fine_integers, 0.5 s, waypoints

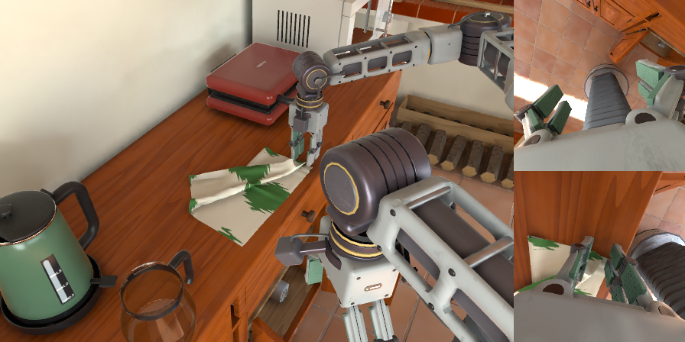R 330 -639 35, -1 0 -100, -68 73 1, 32. L 505 -56 244, 0 0 -100, 0 -100 0, 112. Camera 684 208 732, -20 -74 -64, -97 25 0
33009,-63907,3490,11423,-29159,-73,3168,50511,-5592,24411,-31391,-19,38,11200

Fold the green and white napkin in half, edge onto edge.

38188,-63661,8238,9208,-29909,15,2865,50497,-5576,24425,-31404,-19,18,11200
